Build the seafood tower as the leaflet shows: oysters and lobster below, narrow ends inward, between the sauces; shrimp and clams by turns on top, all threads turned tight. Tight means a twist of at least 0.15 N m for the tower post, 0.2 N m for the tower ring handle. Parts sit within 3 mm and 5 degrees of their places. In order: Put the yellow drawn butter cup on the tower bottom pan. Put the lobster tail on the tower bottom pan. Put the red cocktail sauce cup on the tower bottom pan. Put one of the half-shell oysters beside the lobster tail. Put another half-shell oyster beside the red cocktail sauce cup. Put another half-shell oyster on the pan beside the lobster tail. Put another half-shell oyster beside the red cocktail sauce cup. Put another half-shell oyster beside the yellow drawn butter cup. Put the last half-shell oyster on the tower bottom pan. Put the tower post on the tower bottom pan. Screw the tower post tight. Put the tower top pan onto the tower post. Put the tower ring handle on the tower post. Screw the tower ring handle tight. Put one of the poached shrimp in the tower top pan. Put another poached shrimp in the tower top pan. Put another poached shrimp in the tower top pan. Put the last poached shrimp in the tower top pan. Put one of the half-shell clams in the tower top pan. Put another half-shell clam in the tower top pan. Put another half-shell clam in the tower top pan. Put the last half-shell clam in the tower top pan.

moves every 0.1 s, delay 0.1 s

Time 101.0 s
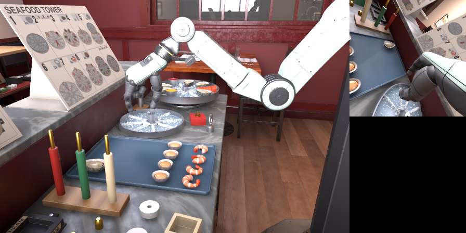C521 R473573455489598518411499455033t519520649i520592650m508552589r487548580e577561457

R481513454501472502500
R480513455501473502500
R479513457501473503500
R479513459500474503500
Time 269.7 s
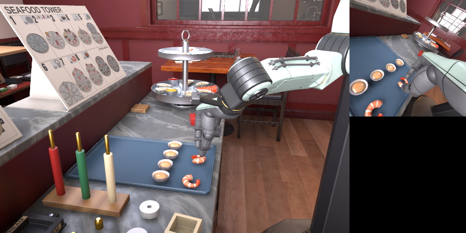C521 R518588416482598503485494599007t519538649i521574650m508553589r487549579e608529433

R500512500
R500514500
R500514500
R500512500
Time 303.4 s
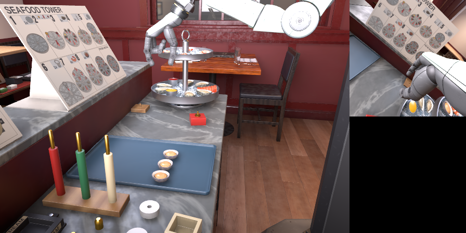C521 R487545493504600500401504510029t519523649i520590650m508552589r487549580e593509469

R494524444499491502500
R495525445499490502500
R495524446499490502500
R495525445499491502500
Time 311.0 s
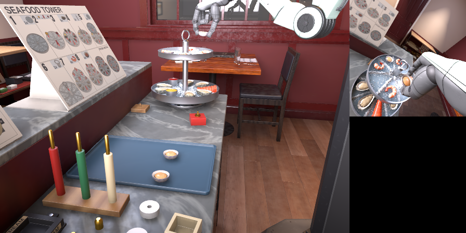C521 R530525558486599504408486537019t519530649i520581650m508554576r486551567e612511486

R499526514502504500500
R499521505502503501500t502507498r500501500
R500513500
R500504499501501500500
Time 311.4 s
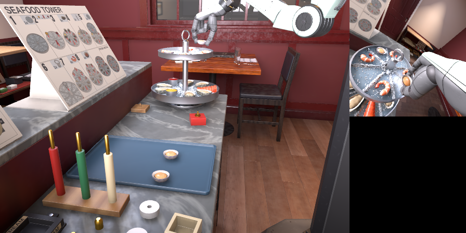C521 R529535566486599506411485543019t519530649i520581650m508554576r486551567e612511487

hold
hold
hold
R500503499
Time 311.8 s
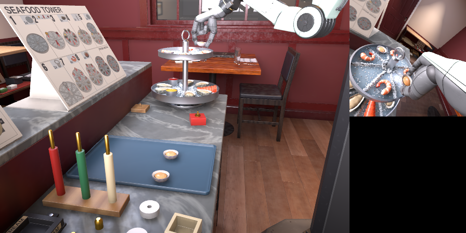C521 R529536566486599507411485543019t520530648i520581650m508554576r486552567e613511486

R500506499t500507499
R501509499
R501511499
R501509499
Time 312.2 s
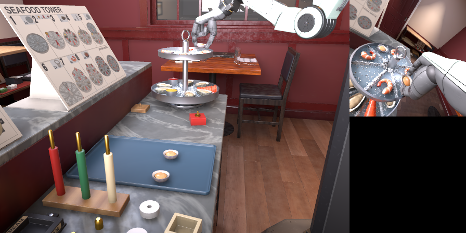C521 R529538566487599507411485543019t520530648i520581650m508554576r486552567e613512486

R500505500t500505499i501495499
R499502500t500502500i500498500
R499501500t501500500i500501500
R498501501t501499500
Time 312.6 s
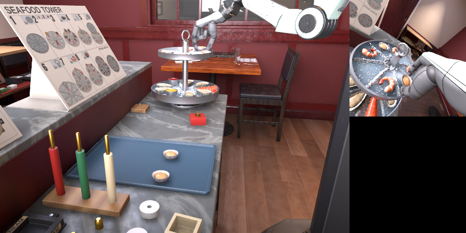C521 R530541566486599507411485543019t520530648i520582650m508554576r486552567e614512485

Rt501500500i500499500
R500502500i500499500
R501501499t500499500i500501500
R502500499t500495500i500506500m500500501r500500501
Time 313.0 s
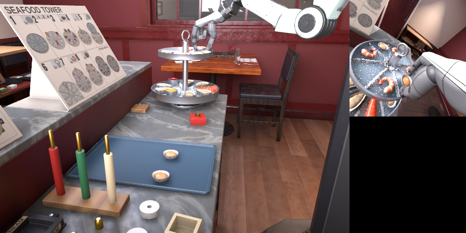C521 R529541566487599507411485543021t520528648i520583650m508554576r486552567e613512485

R501498499t500493500i500507499m500499506r500498505
R501495499t500492501i500505500m500500507r500499506
R501492499t500492501m500500507r501499506
Rt500492501m500500506r501499506
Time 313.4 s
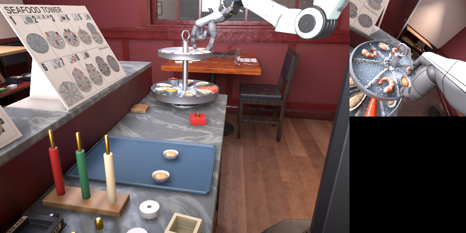C521 R529540566487599507411485543027t520526648i520589649m508554581r486550571e613512485

Rm500499505r500499505
Rt499494500m500499504r500499505
Rt499494500r500499503
R501499500m500500502
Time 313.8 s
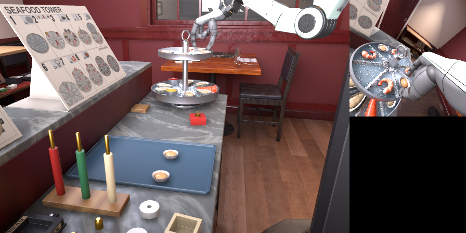C521 R529539566486599507411485543030t520523649i520590650m508553588r486549578e613512485

R501493499m500500501
R502486497t498495500
R503481491499501500500t499498500
R505478482t500504500
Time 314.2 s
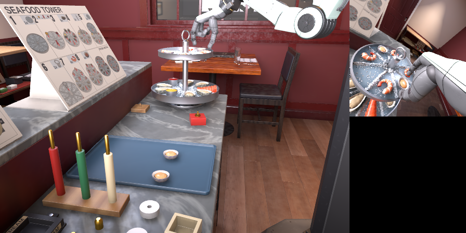C521 R530536565486599507411485543034t519518649i520590650m508553589r487548580e613512486

R508481467t500505500
R511486453500500499500
R512494444
R510500440499499499500t500501500
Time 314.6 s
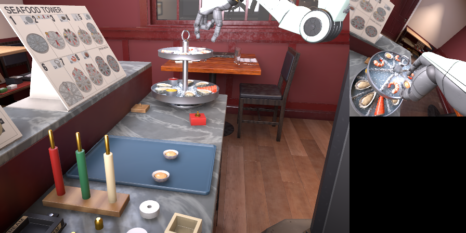C521 R533528552487599507412485545031t519521649i520590650m508553589r487548580e617515478

R508505439498497498500
R505508439498496498500
R501512439499495498500
R498514439499493499500
